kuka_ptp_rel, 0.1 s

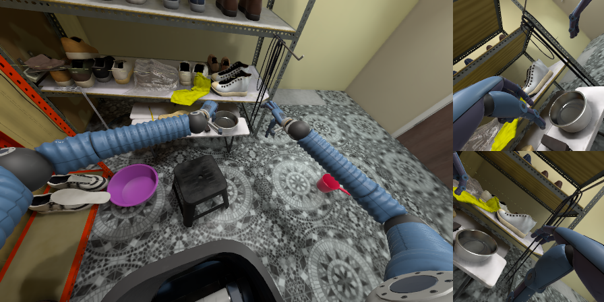R joints 21 58 -3 115 21 -36 49, 769 -513 205, 53 9 -84, 84 -11 53, 116, tips 15 -42 129, 23 126 133, 6 126 133, -10 126 128. L joints 91 15 -88 92 -1 -45 76, 861 -247 207, 48 -33 -82, -67 47 -58, 20, tips 16 -16 145, 15 -67 142, 6 -34 78, -9 -31 70. Torso joints 63. Camera 252 -35 752, 53 -30 -79, -31 -94 14

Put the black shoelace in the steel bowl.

L: GRIP(20.6)
